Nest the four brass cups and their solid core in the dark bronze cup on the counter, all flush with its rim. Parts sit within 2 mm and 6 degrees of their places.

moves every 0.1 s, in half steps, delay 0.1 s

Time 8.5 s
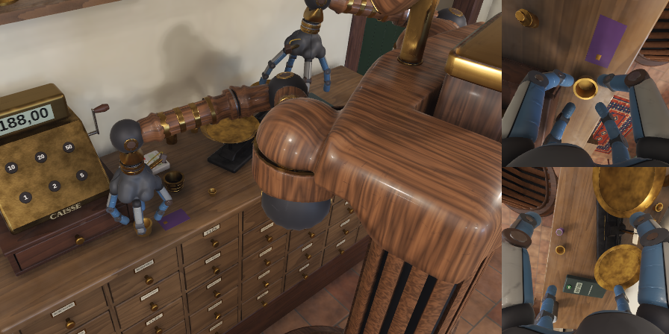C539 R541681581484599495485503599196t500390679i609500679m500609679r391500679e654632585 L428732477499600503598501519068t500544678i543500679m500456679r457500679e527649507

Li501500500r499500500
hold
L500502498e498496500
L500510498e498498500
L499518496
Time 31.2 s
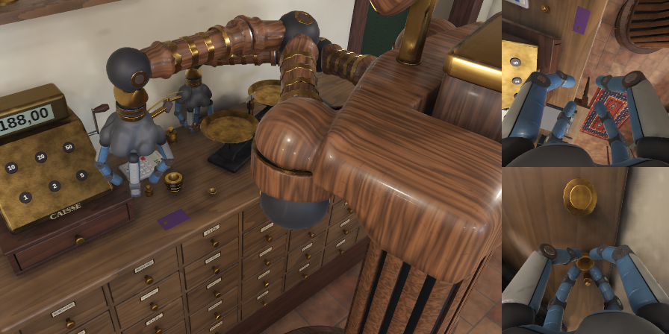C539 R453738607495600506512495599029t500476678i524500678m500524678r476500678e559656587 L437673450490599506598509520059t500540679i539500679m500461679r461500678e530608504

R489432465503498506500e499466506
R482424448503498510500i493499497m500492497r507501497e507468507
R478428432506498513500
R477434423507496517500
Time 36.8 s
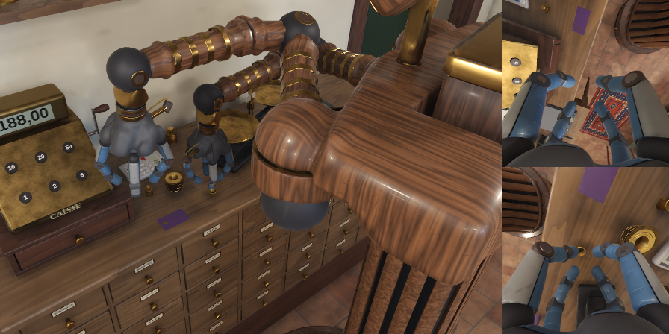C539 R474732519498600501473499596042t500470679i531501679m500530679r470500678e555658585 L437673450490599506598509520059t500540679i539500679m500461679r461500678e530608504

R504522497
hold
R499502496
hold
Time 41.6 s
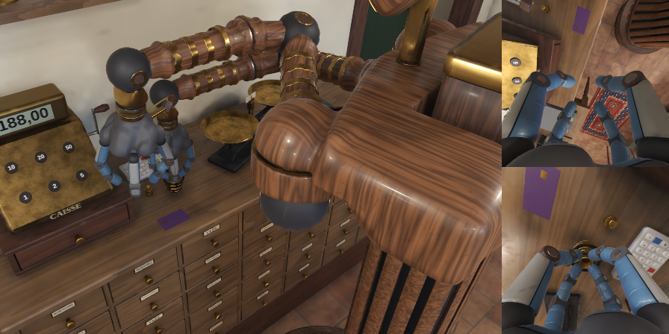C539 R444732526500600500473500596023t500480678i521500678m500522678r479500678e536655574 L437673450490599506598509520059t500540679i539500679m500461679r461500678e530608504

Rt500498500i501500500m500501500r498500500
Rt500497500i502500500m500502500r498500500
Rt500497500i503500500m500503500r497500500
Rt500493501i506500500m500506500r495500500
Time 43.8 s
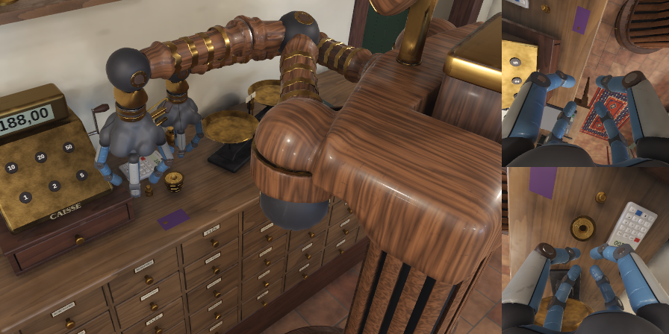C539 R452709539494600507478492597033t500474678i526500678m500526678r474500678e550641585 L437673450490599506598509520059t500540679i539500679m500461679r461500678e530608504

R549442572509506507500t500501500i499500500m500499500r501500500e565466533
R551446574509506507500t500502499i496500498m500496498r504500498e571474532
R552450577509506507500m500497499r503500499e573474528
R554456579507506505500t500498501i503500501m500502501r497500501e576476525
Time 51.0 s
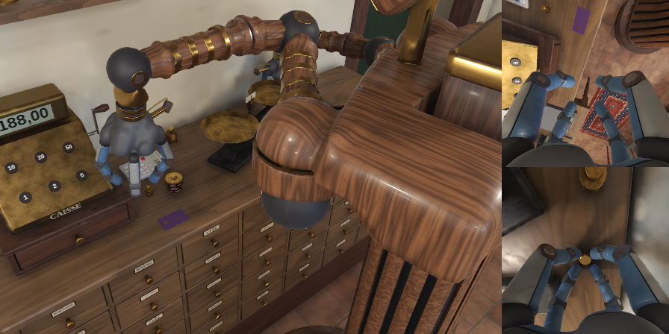C539 R534742666500600500524500597025t500479679i523500679m500522679r477500679e611659595 L437673450490599506598509520059t500540679i539500679m500461679r461500678e530608504

Rt500504500i495500500m500496500r505500500
Rt500501499i498500499m500498499r501500499
R500498498t500502498i494500497m500494497r504500497
hold
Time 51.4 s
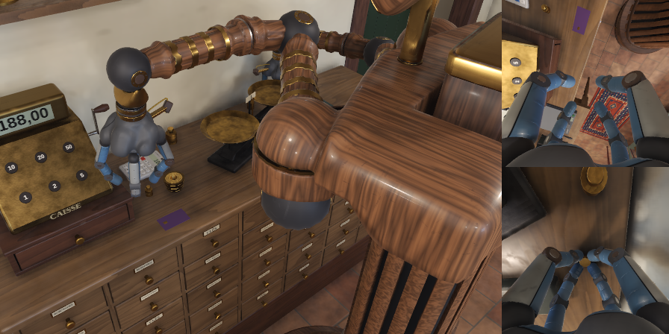C539 R534742666500600500524500597019t500481679i518500679m500519679r480500679e610660595 L437673450490599506598509520059t500540679i539500679m500461679r461500678e530608504

Ri496500498
Rm500496498
hold
hold
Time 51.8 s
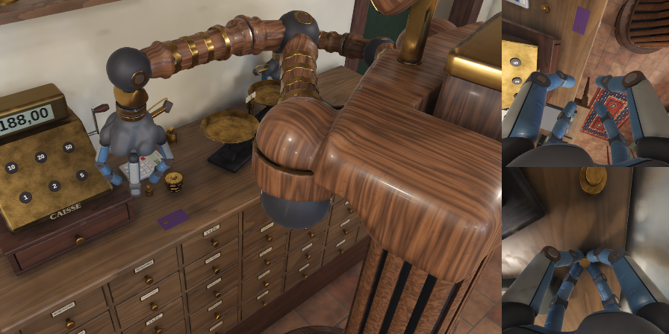C539 R534743666500600500524500597018t500481678i518500678m500518678r481500678e611660595 L437673450490599506598509520059t500540679i539500679m500461679r461500678e530608504

R504488499
R506476501
R511456506
R516438510502498502500e505466507
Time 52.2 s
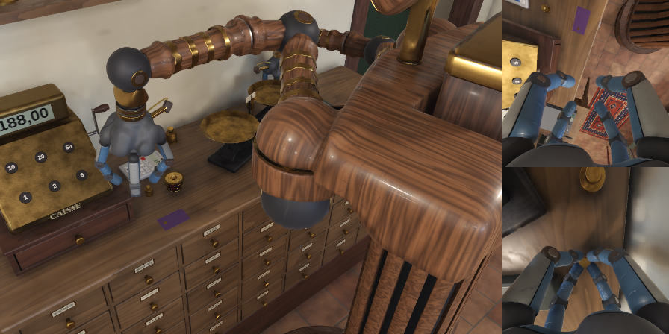C539 R535738667500600500524500597018t500481678i518500678m500518678r481500678e612657595 L437673450490599506598509520059t500540679i539500679m500461679r461500678e530608504

R517416506505498505500
R514402498509500507500
R506396483514498510500e554464496
R493398469516498514500e560464493
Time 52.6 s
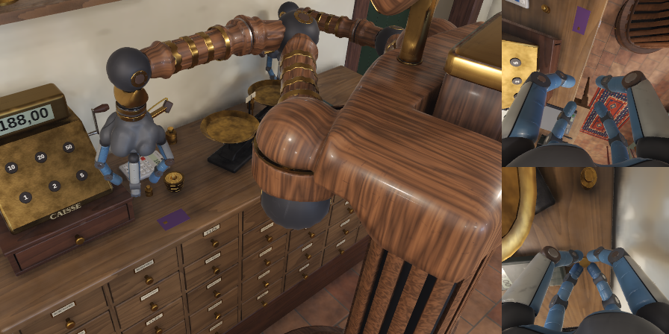C539 R537718667494600508522494597018t500481678i518500678m500518678r481500678e623648595 L437673450490599506598509520059t500540679i539500679m500461679r461500678e530608504

R481406450516498516500e559476489
R471416436516496516500e551486489
R461430425514496514500e537488491
R456442419512496512500e520490495
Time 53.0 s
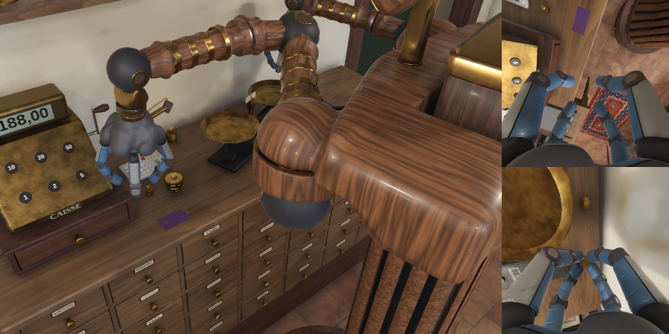C539 R531699655483596521522483596018t500481678i518500678m500518678r481500678e635643593 L437673450490599506598509520059t500540679i539500679m500461679r461500678e529608504

R449454414507496509500e502496500
R447460411503496506500e490492503
R445468409501494504500e477492507
R443474409500494502500e469494509
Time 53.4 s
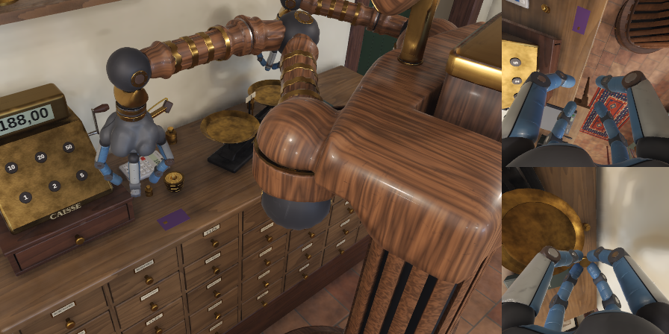C539 R519691637477594525519480596018t500481678i518500678m500518678r481500678e635641593 L437673450490599506598509520059t500540679i539500679m500461679r461500678e530608504

R441482410500494502500e459492512
R440486408500494500500e455488512
R442490405500494500500i496501498r502500499e445496512
R441488410500494500500e445494512
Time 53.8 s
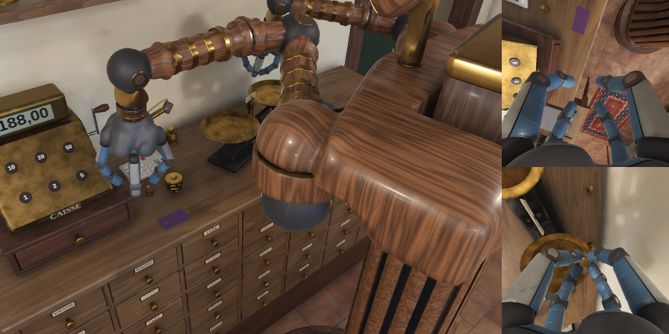C539 R506687617476594525515479596018t500481678i518500678m500518678r480500678e626638596 L437672450490599506598509520059t500540679i539500679m500461679r461500678e530608504

R440498408498494500500e437498509
R440502408498494498500e433500510
R441502410498494498500e424494507
R440510408498494498500e422502505
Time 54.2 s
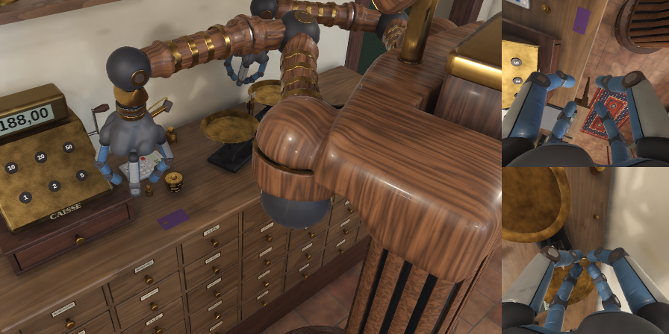C539 R493688597476594523511479597018t500481678i518500678m500518678r480500678e611637598 L437673450490599506598509520059t500540679i539500679m500461679r461500678e530608504

R440508408498494498500e417504502
R443512409495494497500e415506498
R441514412495496495500e408502495
R441520412493496493500e404506490
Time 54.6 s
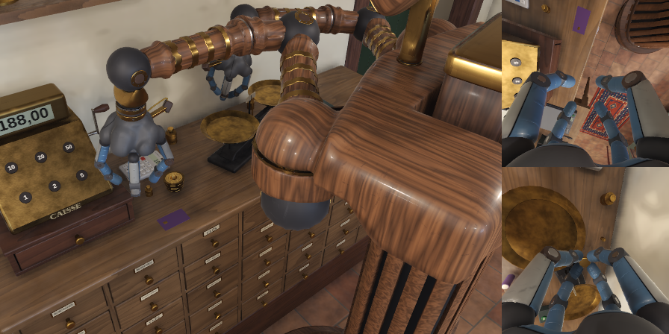C539 R479691578478596519507482598018t500481678i518500678m500518678r480500678e592636598 L437673450490599506598509520059t500540679i539500679m500461679r461500678e530608504

R439522412491494491500e401514484
R441524413490494489500e402512480
R443532413490496489500e401516474
R443534413488496488500e400522468
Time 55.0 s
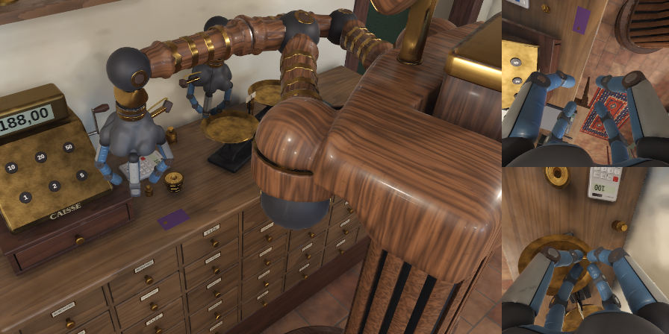C539 R466698559486598512502488599018t500481678i518500678m500518678r480500678e570639593 L437673450490599506598509520059t500540679i539500679m500461679r461500678e530608504

R443536415488496488500e404524463
R444542419490496489500e407526459
R446550421492496489500e413528456
R451556424493498491500e423536455
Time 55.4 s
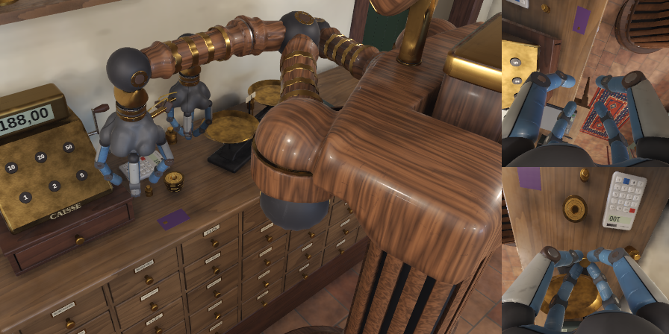C539 R454708541496600504499496600018t500481678i518500678m500518678r480500678e550644585 L437673450490599506598509520059t500540679i539500679m500461679r461500678e530608504

R456564430493498493500e433540455
R463570439495498495500e446538459
R474568457
R484560472
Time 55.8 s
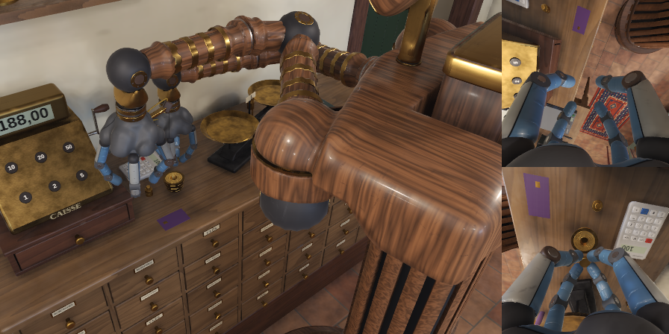C539 R445723528501600500497500600018t500481678i518500678m500518678r480500678e537652576 L437673450490599506598509520059t500540679i539500679m500461679r461500678e530608504

R494542487
R499524494
R502510498
R502502498
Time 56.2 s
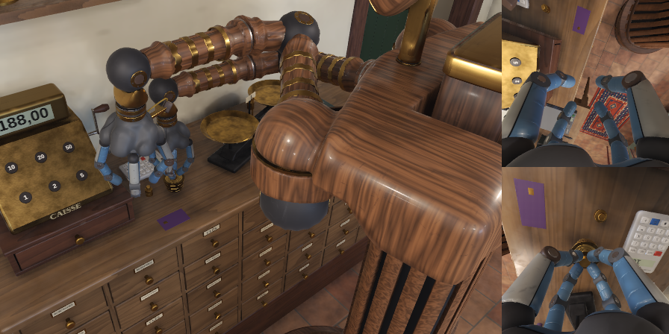C539 R444730527500600500497500600018t500481678i518500678m500518678r480500678e536656574 L437673450490599506598509520059t500540679i539500679m500461679r461500678e530608504

hold
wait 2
Ri496499498
hold
R502500500
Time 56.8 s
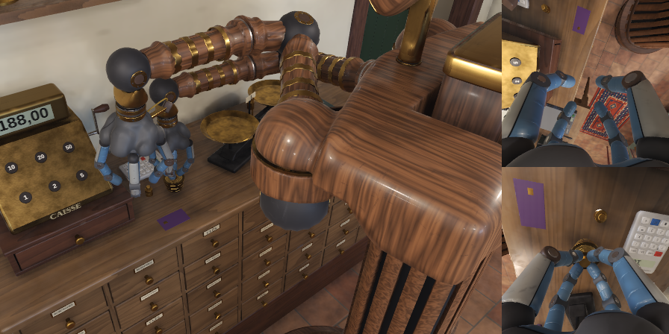C539 R444730527500600500497500600018t500481678i518500678m500518678r480500678e537656574 L437673450490599506598509520059t500540679i539500679m500461679r461500678e530608504

hold
hold
hold
R502504498
R502510498500500498500
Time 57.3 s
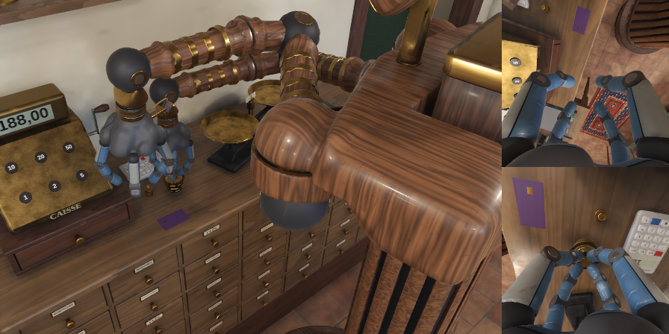C539 R444730527500600500497500600018t500481678i518499678m500518678r480500678e537657574 L437673450490599506598509520059t500540679i539500679m500461679r461500678e530608504

R500510498
R500508498i497500498
Rt500501500i499500500m500499500r501500500
Rt500499500i501500500m500501500r499500500
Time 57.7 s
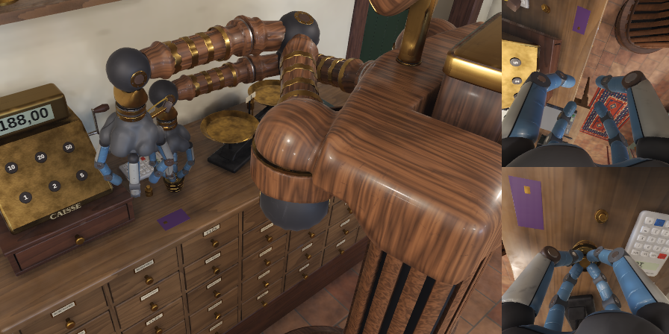C539 R444732527501600500497500600018t500481678i518500678m500518678r480500678e536658574 L437673450490599506598509520059t500540679i539500679m500461679r461500678e530608504

Rt500498500i502500500m500502500r499500500
Rt500498500i502500500m500502500r498500500
Rt500497500i503500500m500503500r497500500
Rt500494500i507500500m500507500r494500500
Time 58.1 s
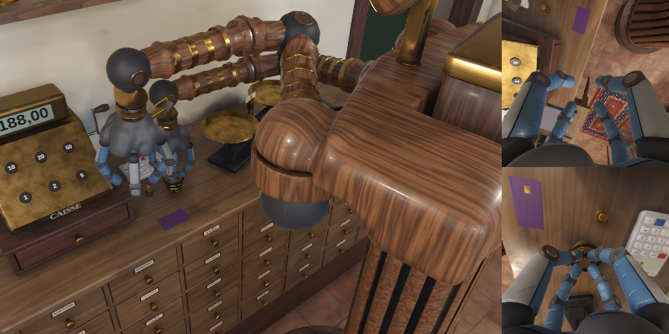C539 R444732527501600500497500600022t500479678i519500678m500520678r478500678e537658574 L437673450490599506598509520059t500540679i539500679m500461679r461500678e530608504

Rt500494501i509500501m500508501r494500501
Rt500494501r495500501
Rm500504501
Rt500497501i503501501r497500501
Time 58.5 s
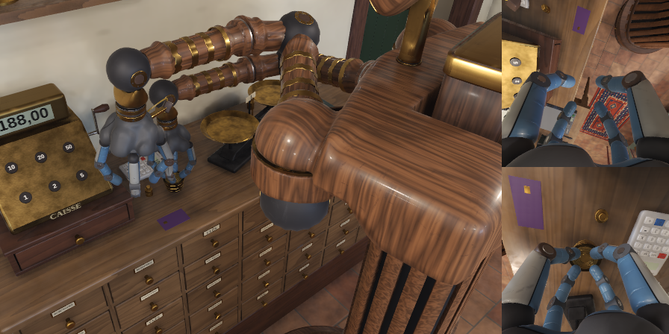C539 R444732527501600500497500600036t500472679i527500678m500527678r472500679e537658574 L437673450490599506598509520059t500540679i539500679m500461679r461500678e530608504

Rt500498501m500502501
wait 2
R502494498t500499501i501500501
R504484497r499501500e498486502
R508468497500500502500t500502500i499500500m500499500r501500500
R515454494501500506500t500498500i502500500m500503500r498500500
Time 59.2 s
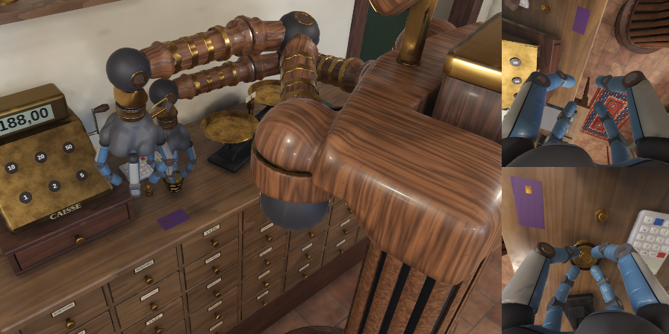C539 R444730527500600500497500600038t500471680i529500679m500528679r471500679e537655575 L437673450490599506598509520059t500540679i539500679m500461679r461500678e530608504

R531444490504500512500t500492500i508500500m500508500r493500500
R550440485504500516500t500487500i513500500m500514500r487500500
R568442482505500521500t500487500i514500500m500514500r486500500e563480542
R576448479508500525500e571480544
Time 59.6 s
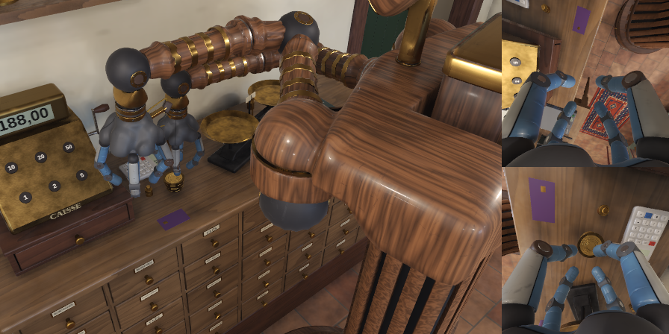C539 R452718525490599503498497600057t500461679i537500679m500537679r463500679e548651583 L437673450490599506598509520059t500540679i539500679m500461679r461500678e530608504

R576450479508500525500
R568452478505500523500
R554458482502500516500
R542468486501500506500
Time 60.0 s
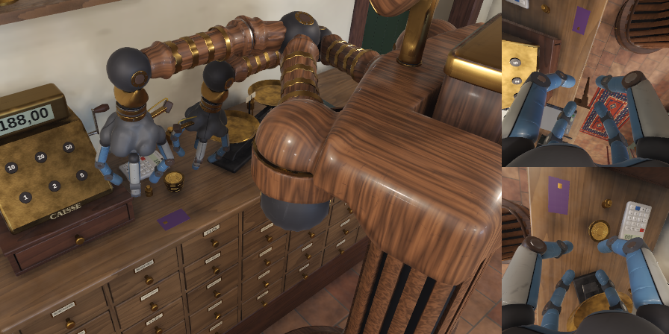C539 R468707521471595508499492600069t500456680i544500679m500544679r455500679e561649589 L437672450490599506598509520059t500540679i539500679m500461679r461500678e530608504

R527480490502500502500e513490506
R517488492e507490505
Re502496502
hold
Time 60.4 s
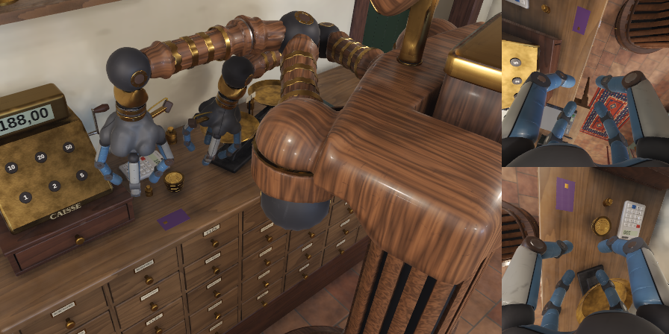C539 R473703519468594509499491600070t500456680i545500679m500544679r455500679e563647590 L437673450490599506598509520059t500540679i539500679m500461679r461500678e530608504

hold
R502500498500500500500
hold
hold
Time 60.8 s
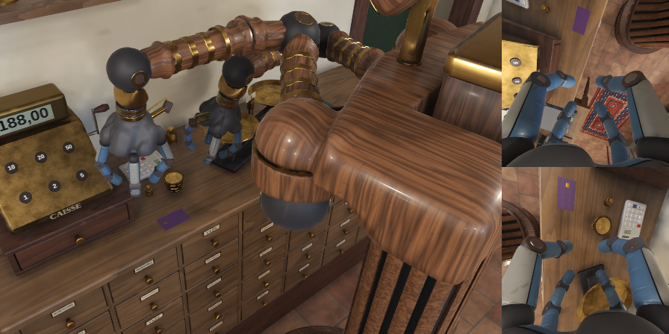C539 R473703519469595508499491600070t500456680i545500679m500544679r455500679e563647590 L437673450490599506598509520059t500540679i539500679m500461679r461500678e530608504

hold
hold
hold
hold
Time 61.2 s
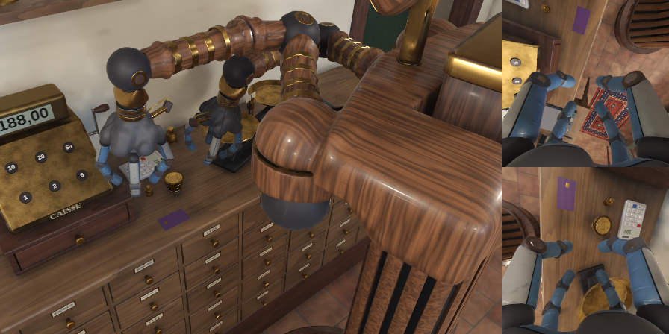C539 R473703519469595508499491600070t500456680i545500679m500544679r455500679e563647590 L437673450490599506598509520059t500540679i539500679m500461679r461500678e530608504

hold
hold
hold
hold
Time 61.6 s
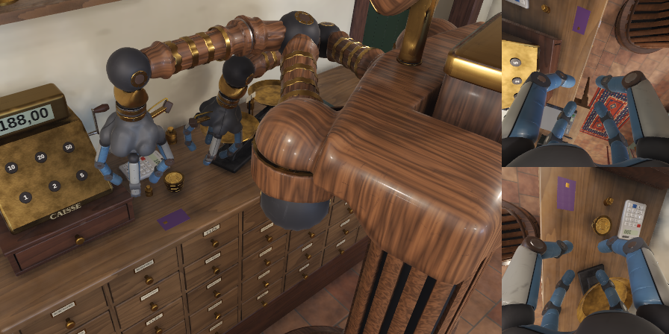C539 R473703519469595508499491600070t500456680i545500679m500544679r455500679e563647590 L437673450490599506598509520059t500540679i539500679m500461679r461500678e530608504

done
